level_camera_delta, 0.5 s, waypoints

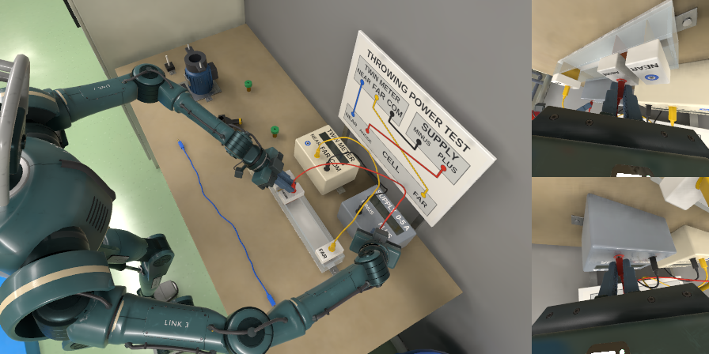R 286 912 374, 33 69 64, -89 1 45, 11. L 61 934 538, 69 70 -21, 29 0 96, 11. Base. Camera 1031, -1 85 52, 100 1 0

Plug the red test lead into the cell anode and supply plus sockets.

R499526499498500501489 L499524500500500502489
